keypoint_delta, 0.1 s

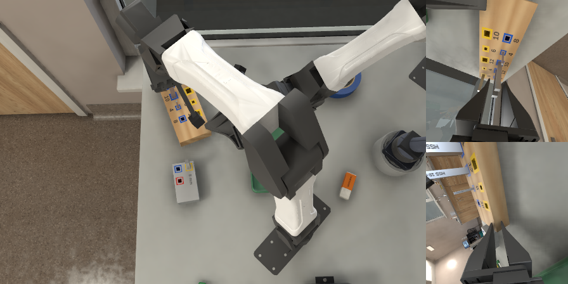R -15 777 277, -76 58 -29, 54 82 21, 17. L -101 707 346, -14 92 38, -93 1 -37, 28. Camera 812, -1 96 29, 100 1 0

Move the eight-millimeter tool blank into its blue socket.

R500500500503504501498496499 L500472506502500499494501496
